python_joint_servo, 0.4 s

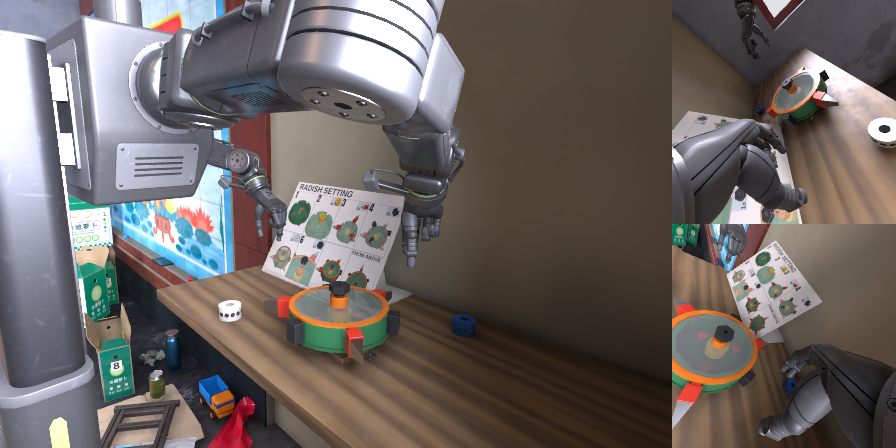R joints 82 105 -99 131 88 -39 -12, 358 -348 217, 0 1 -100, 83 56 0, 60, tips 12 3 104, 20 76 106, 6 76 106, -8 34 55, -18 33 50. L joints 74 55 -97 120 84 -42 -20, 400 97 161, 0 -1 -100, -16 99 0, 33, tips 13 -8 104, 13 -70 105, 5 -36 62, -8 -34 55, -18 -33 50. Torso joints 808. Base. Camera -192 -699 407, 71 67 -21, 69 -72 2
right.servo_j([1.430, 1.830, -1.734, 2.279, 1.531, -0.678, -0.206])
right.gripper.move(0.060)
right.move_thumb(0.012, 0.003, 0.104)
right.move_index(0.020, 0.076, 0.106)
right.move_middle(0.006, 0.076, 0.106)
right.move_ring(-0.008, 0.034, 0.055)
right.move_little(-0.018, 0.033, 0.050)
left.servo_j([1.287, 0.962, -1.687, 2.088, 1.467, -0.727, -0.349])
left.gripper.move(0.033)
left.move_thumb(0.013, -0.008, 0.104)
left.move_index(0.013, -0.070, 0.105)
left.move_middle(0.005, -0.036, 0.062)
left.move_ring(-0.008, -0.034, 0.055)
left.move_little(-0.018, -0.033, 0.050)
torso.move(0.808)
base.move(0.000, 0.000, 0.000)

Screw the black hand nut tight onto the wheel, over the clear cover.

right.servo_j([1.434, 1.835, -1.734, 2.276, 1.540, -0.685, -0.216])
right.gripper.move(0.061)
right.move_thumb(0.013, 0.002, 0.104)
right.move_index(0.021, 0.076, 0.106)
right.move_middle(0.006, 0.077, 0.106)
right.move_ring(-0.008, 0.034, 0.054)
left.servo_j([1.287, 0.962, -1.687, 2.089, 1.466, -0.727, -0.348])
left.move_middle(0.005, -0.036, 0.061)
left.move_little(-0.018, -0.033, 0.049)
